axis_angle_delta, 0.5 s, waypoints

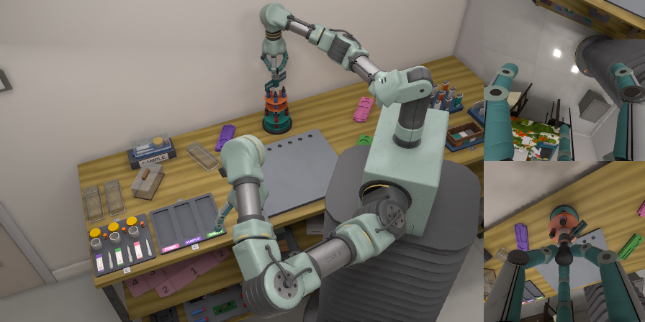R 559 -522 290, 0 0 -100, -97 26 0, 22, tips 0 -19 146, 16 9 146, -17 9 146. L 338 301 464, 0 0 -100, 0 -100 0, 142, tips 0 82 147, 71 -41 147, -71 -41 147. Base. Camera 30 933 1429, 30 -61 -73, -93 -36 -8

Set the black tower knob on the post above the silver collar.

right position: -0.1 0.1 -0.5; gripper: 0.7; thumb: 0.0 1.2 -0.5; index: -1.4 -0.8 -0.8; middle: 1.6 -0.8 -0.8
left position: 0.0 0.0 0.0; rotation: -0.99 -0.10 -0.01 0.1
base: 0.0 0.0 0.0
